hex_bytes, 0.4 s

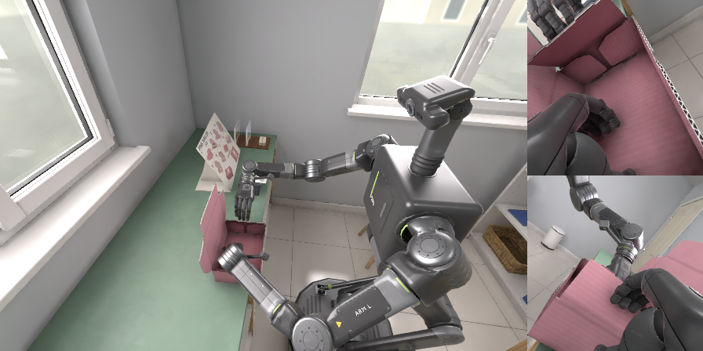R -45 775 720, -4 83 -55, -6 -55 -83, 55, tips 15 11 125, 21 80 125, 4 82 125, -13 83 122, -27 83 111. L -71 854 542, 0 100 0, 12 0 -99, 55, tips 15 -11 124, 22 -81 125, 4 -81 125, -12 -83 122, -28 -85 109. Base. Camera 1611, 2 61 79, 100 -3 0

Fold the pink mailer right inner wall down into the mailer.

7F584297D82C7F380C62D8008008007F680280180080D7FD8008008008008008007FE8048018008008006B1800800800800800800800800800800800800800800800800800800
